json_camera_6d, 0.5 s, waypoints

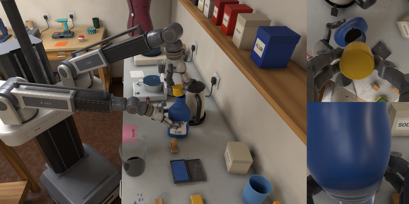R 127 92 1032, 92 31 25, 0 62 -78, 53, tips 0 -37 145, 12 33 146, -12 31 147. L 110 -58 894, 16 82 56, 73 28 -62, 41, tips 0 29 145, 12 -29 146, -12 -28 147. Camera 826, -1 -78 -62
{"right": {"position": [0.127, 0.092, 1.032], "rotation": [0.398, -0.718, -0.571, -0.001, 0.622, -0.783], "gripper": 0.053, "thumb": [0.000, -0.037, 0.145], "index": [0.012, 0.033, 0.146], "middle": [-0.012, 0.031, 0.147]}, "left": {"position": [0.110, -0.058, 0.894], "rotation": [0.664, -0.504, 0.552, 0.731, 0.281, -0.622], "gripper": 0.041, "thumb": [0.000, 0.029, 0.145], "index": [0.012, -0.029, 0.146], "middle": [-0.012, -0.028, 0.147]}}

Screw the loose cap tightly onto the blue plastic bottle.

{"right": {"position": [0.126, 0.093, 1.033], "rotation": [0.400, -0.717, -0.571, -0.001, 0.623, -0.782], "gripper": 0.038, "thumb": [0.000, -0.013, 0.139], "index": [0.012, 0.014, 0.142], "middle": [-0.012, 0.013, 0.142]}, "left": {"position": [0.110, -0.058, 0.894], "rotation": [0.664, -0.504, 0.552, 0.731, 0.281, -0.622], "gripper": 0.026, "thumb": [0.000, 0.005, 0.136], "index": [0.012, -0.009, 0.141], "middle": [-0.012, -0.008, 0.141]}}
